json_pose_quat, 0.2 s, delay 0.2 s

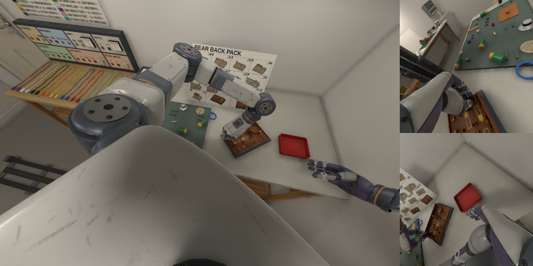R 488 -141 146, -35 84 -41, 80 4 -61, 96, tips 15 -12 123, 21 106 124, 4 106 125, -13 107 122, -28 104 102. L 413 184 55, 3 1 -100, 95 -30 3, 1, tips 15 -38 124, 23 -55 125, 6 -54 125, -10 -43 56, -22 -42 51. Base. Head 47 60. Camera 95 49 632, 33 36 -87, 74 -68 0
{"right": {"position": [0.488, -0.141, 0.146], "rotation": [0.531, -0.682, -0.488, -0.122], "gripper": 0.096, "thumb": [0.015, -0.012, 0.123], "index": [0.021, 0.106, 0.124], "middle": [0.004, 0.106, 0.125], "ring": [-0.013, 0.107, 0.122], "little": [-0.028, 0.104, 0.102]}, "left": {"position": [0.413, 0.184, 0.055], "rotation": [0.005, 0.806, 0.592, 0.017], "gripper": 0.001, "thumb": [0.015, -0.038, 0.124], "index": [0.023, -0.055, 0.125], "middle": [0.006, -0.054, 0.125], "ring": [-0.010, -0.043, 0.056], "little": [-0.022, -0.042, 0.051]}, "base": [0.000, 0.000, 0.000], "head": [0.826, 1.055]}

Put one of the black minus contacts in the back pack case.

{"left": {"position": [0.413, 0.184, 0.049], "gripper": 0.000, "thumb": [0.015, -0.053, 0.119], "index": [0.022, -0.048, 0.123], "middle": [0.005, -0.046, 0.121], "little": [-0.021, -0.041, 0.052]}}
